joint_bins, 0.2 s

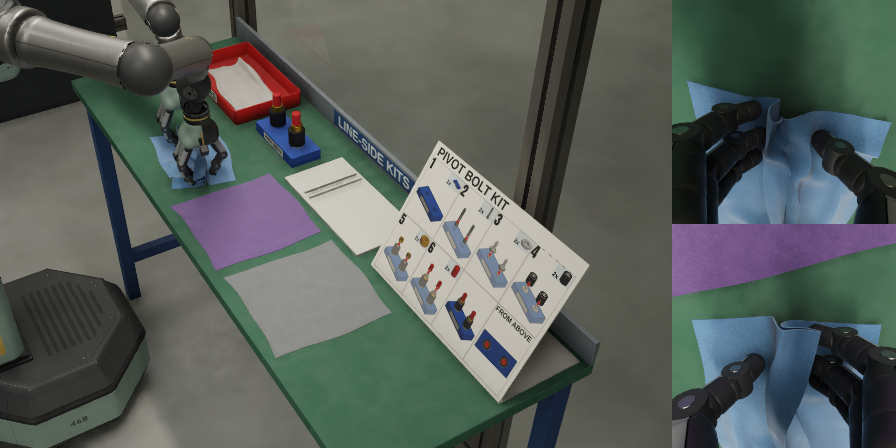R joints 95 62 -117 116 -68 -7 -27, 421 -329 18, -2 1 -100, -98 19 2, 26, tips 0 -25 145, 23 27 146, 0 19 146, -23 28 147. L joints 93 -19 -117 72 -64 12 -7, 448 -158 18, -2 0 -100, 99 -17 -2, 35, tips 0 32 145, 23 -26 146, 0 -21 147, -23 -25 147. Torso joints 742. Base. Camera -166 -1887 1224, 40 65 -64, 85 -52 0

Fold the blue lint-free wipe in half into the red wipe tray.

128 129 128 130 128 127 130 0 128 139 124 128 123 127 128 123 126 128 122 127 128 128 128 129 128 126 129 7 128 118 124 128 133 126 128 134 126 128 134 126 128 128 128 128
